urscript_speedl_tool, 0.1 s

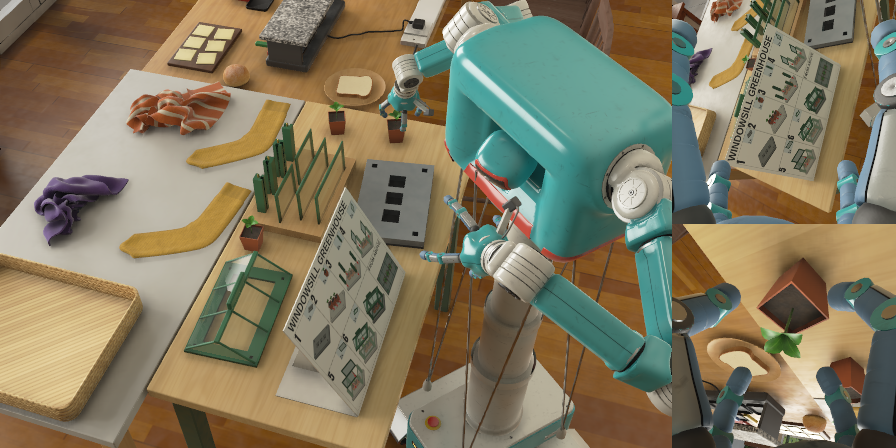R 136 1451 1770, -3 94 35, -100 -2 -5, 76, tips 0 -45 123, 45 0 123, 0 45 123, -45 0 123. L 184 1046 934, -31 51 80, 90 -13 42, 126, tips 0 73 123, 73 0 123, 0 -73 123, -73 0 123. Base. Camera 1564, -2 73 68, 100 3 0

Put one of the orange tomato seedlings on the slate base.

speedl(in_tool([-0.030, 0.036, 0.131, 0.00, 0.00, 0.00]), a=5) # right
rq_move(118) # right
set_thumb([0.000, 0.020, 0.000]) # right
set_index([-0.016, 0.000, 0.000]) # right
set_middle([0.000, -0.016, 0.000]) # right
set_ring([0.016, 0.000, 0.000]) # right
speedl(in_tool([0.000, 0.000, 0.000, 0.00, 0.00, 0.00]), a=5) # left
rq_move(0) # left
set_thumb([0.000, 0.000, 0.000]) # left
set_index([0.000, 0.000, 0.000]) # left
set_middle([0.000, 0.000, 0.000]) # left
set_ring([0.000, 0.000, 0.000]) # left
set_base([0.000, 0.000, 0.00])
